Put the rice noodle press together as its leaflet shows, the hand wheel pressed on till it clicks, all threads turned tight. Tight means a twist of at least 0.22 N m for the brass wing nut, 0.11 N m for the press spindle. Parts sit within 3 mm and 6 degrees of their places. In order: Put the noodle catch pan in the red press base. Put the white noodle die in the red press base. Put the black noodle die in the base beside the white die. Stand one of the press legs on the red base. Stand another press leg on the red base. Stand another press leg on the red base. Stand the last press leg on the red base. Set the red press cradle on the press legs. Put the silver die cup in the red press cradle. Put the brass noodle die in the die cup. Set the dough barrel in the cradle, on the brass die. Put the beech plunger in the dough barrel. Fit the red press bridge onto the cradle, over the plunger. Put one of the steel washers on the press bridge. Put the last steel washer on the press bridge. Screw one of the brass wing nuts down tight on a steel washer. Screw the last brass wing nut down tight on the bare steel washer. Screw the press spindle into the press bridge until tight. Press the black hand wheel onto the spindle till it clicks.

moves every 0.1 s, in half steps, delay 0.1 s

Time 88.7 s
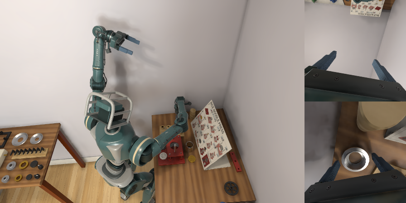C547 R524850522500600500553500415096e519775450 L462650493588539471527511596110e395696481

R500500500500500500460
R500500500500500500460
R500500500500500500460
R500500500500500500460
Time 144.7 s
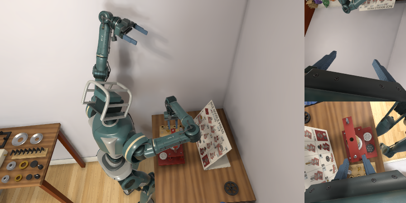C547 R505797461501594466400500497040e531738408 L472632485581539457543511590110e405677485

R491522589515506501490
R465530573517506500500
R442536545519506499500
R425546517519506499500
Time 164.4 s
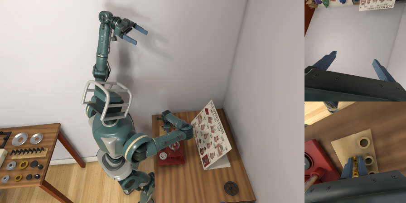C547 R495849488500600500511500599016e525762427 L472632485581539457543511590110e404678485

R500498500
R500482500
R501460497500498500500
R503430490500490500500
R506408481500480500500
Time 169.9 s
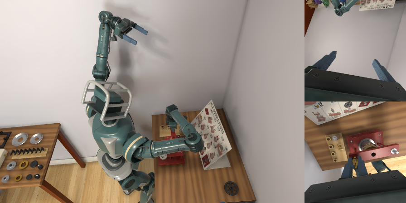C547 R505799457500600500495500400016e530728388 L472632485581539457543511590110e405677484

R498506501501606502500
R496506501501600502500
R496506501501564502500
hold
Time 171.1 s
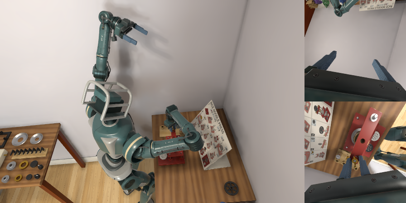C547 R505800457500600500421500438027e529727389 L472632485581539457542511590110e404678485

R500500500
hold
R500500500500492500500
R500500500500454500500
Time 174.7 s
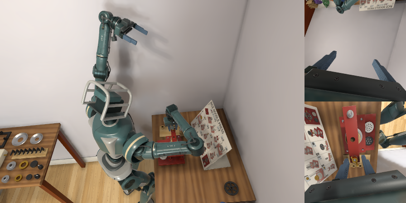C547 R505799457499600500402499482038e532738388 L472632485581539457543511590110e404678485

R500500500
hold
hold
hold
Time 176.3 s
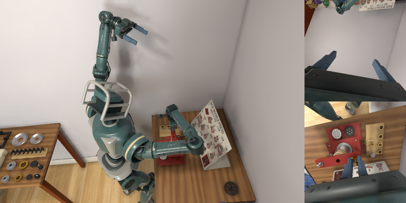C547 R505799457499600500502500600015e532735388 L473632485581539457543511590110e405678485

R500500500500614500500e498492501
R500500500500614500500
R498500501500614500500
R498500501500614500500e498490501
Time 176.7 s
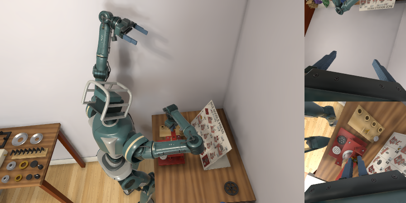C547 R505799457499600500575501566015e531734388 L472632485581539457542511590110e405677485

R500500500500614500500
R500500500500614500500
R499500498500614500500e496488501
R497500499500614500500
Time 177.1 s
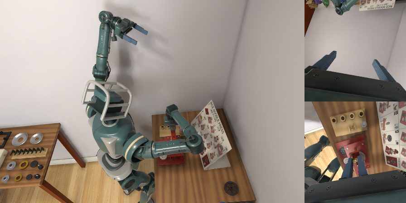C547 R505799457499600500599501489015e531732388 L472632485581539457542511590110e405677484

R498500501500614500500
R498500501500614500500
R500502500500614500500e496486501
R500500500500614500500
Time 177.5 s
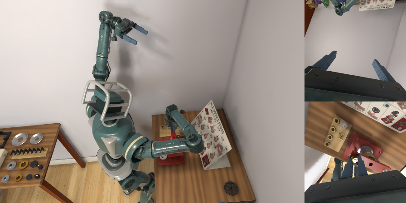C547 R505799457500600500558500419015e530730388 L472632485581539457543511590110e405677484

R498500501500614500500
R498500501500614500500
R498500501500614500500e496486501
R500500500500614500500
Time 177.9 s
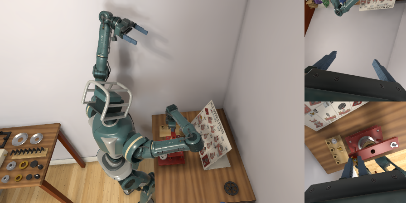C547 R505799457500600500479500402015e530728388 L473632485581539457543511590110e405677485

R500500500500606500500
R500500500500568500500
R498500501500526500500
hold
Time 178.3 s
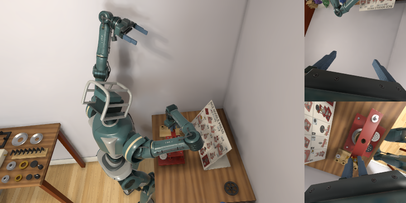C547 R505799457500600500421500438015e529726389 L472632485581539457543511590110e404678485

hold
R500500500500500500523
hold
hold
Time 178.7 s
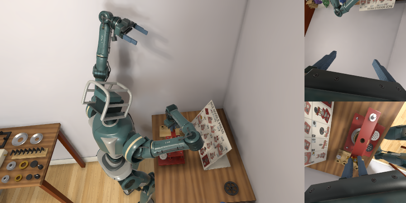C547 R505799457500600500420500440015e529726389 L472632485581539457543511590110e405678485

hold
hold
hold
R500500500500492500500
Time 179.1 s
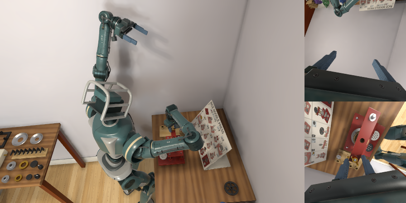C547 R505799457500600500420500440038e529726389 L472632485581539457543511590110e404678485

R500500500500454500500e500500500
R500500500500412500500
R500500500500390500500
R500502500500386500500e503508497
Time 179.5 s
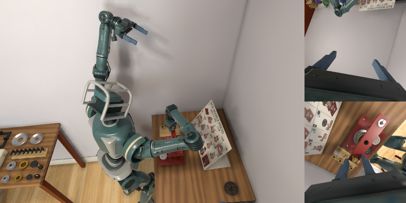C547 R505799457500600500443500418038e529726389 L472632485581539457543511590110e405678485

R500500500500386500500
R500500500500386500500
R500500500500386500500
R500500500500386500500
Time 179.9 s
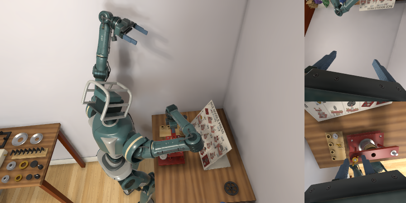C547 R505799457500600500523500403038e530729388 L472632485581539457542511590110e405677485

R500500500500386500500e501506502
R500500500500386500500
R500500500500388500500
R500500500500388500500
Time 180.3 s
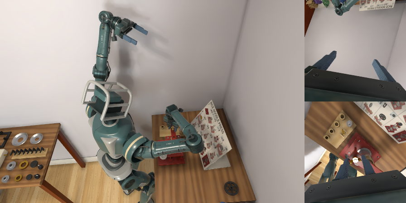C547 R505799457500600500587500451038e531731388 L472632485581539457542511590110e405677485

R500500500500386500500e501506502
R500500500499386498500
R500500500500386500500
R500500500500386500500e502508499
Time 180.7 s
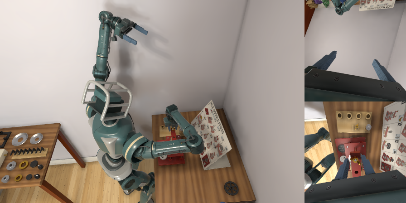C547 R505799457500600500595500531038e531733388 L472632485581539457543511590110e405677485

R500500500500386500500
R500500500500386500500
R500502500500386500500e500506500
R500500500500388500500
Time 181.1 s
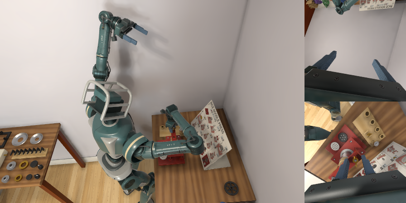C547 R505799457500600500550500587038e532735388 L472632485581539457543511590110e405677484

R500500500500388500500
R500500500498386501500
R500500500499386498500e501502502
R500500500500386500500
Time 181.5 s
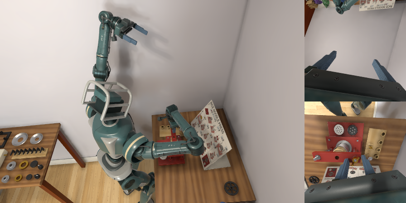C547 R505799457499600500460500592038e532737388 L472632485581539457543511590110e404678485

R500500500500386500500
R500500500500386500500
R500500500500386500500e500502504
R500500500500394500500
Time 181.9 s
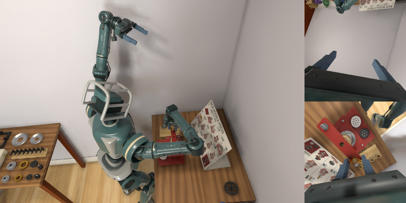C547 R505799457499600500405499532038e532738387 L472632485581539457543511590110e404678485

R500500500500432500500
hold
hold
R500500500499500498462
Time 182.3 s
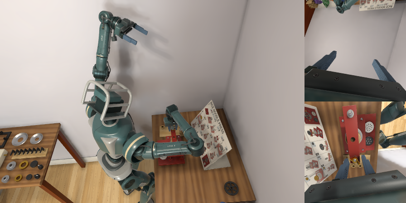C547 R505799457499600500402499482038e532739387 L472632485581539457542511590110e405677484

hold
R500500500500500500500
hold
hold
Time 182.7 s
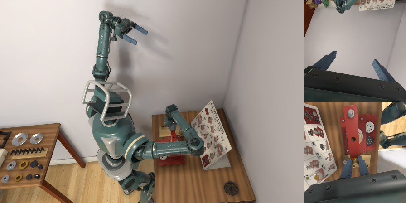C547 R505799457500600500402500481016e532739388 L472632485581539457542511590110e405677484

hold
R498500501500508500500
R498500501500546500500
R498500501500588500500e499494503
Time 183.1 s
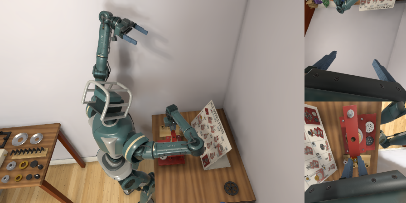C547 R505799457500600500401500484015e532739388 L472632485581539457543511590110e405677484

R500500500500610500500
R500500500500614500500
R500500500500614500500e498490501
R498500501500614500500
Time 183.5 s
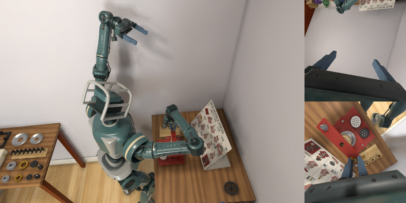C547 R505799457500600500415500553015e532738388 L472632485581539457542511590110e405677485

R498500501502614499500
R500500500502614499500e497492499
R500500500500614500500
R500500500500614500500
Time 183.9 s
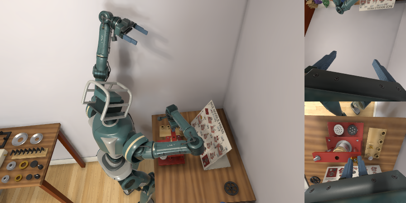C547 R505799457500600500482500598015e532736388 L473632485581539457543511590110e405678485

R500500500500614500500e498490501
R500500500500614500500
R498500501500614500500
R498500501502614499500
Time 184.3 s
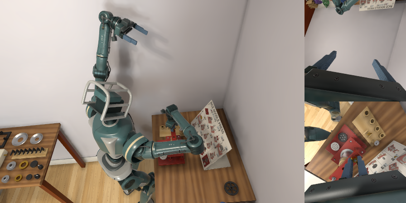C547 R505800457500600500552501586015e531734388 L472632485581539457543511590110e404678485

R500500500502614499500e497488499
R500500500500614500500
R499500498500614500500
R499500498500614500500e497490499
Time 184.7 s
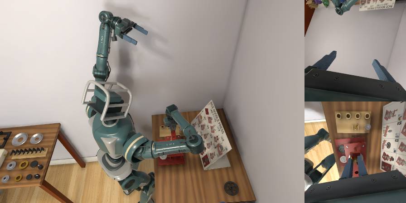C547 R505800457500600500600500509015e531732388 L472632485581539457543511590110e405678485

R497500499500614500500
R498500501500614500500
R498500501500614500500e499492503
R500500500500614500500
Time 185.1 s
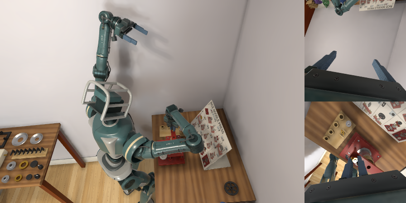C547 R505800457500600500574500433015e530731388 L472632485581539457543511590110e404678485

R500500500500614500500e497486499
R498500501500614500500
R498500501500612500500
R498500501500612500500e497486499
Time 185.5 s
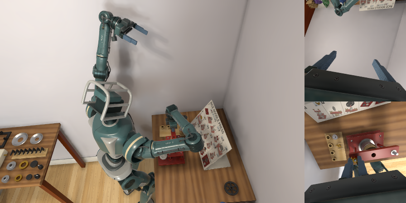C547 R505800457500600500500500400015e530729389 L472632485581539457542511590110e405677485

R500500500502614499500
R500500500502608499500
R500500500500568500500
R498500501501526502500
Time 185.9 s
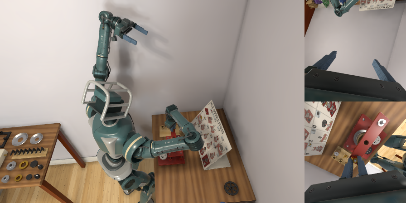C547 R505800457500600500427500431015e529726389 L472632485581539457542511590110e405677485

hold
hold
R500500500500500500523
hold
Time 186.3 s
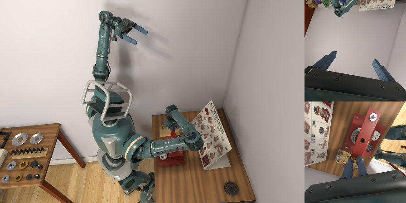C547 R505800457500600500420500440015e529726389 L473632485581539457543511590110e405677485

hold
hold
hold
hold
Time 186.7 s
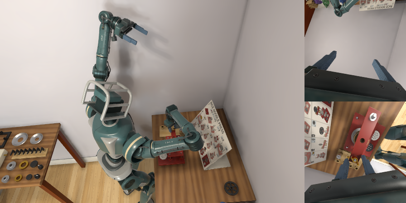C547 R505800457500600500420500440038e529726389 L472632485581539457543511590110e405677485

R500500500500492500500
R500500500500454500500
R500500500500412500500e501502497
R500500500500390500500
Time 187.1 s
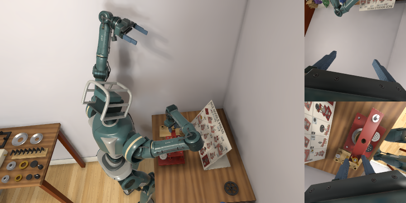C547 R505800457500600500429500430038e529727388 L472632485581539457543511590110e405677485

R498500501500386500500
R500500500500386500500
R500500500500386500500
R500500500499386498500e502506499
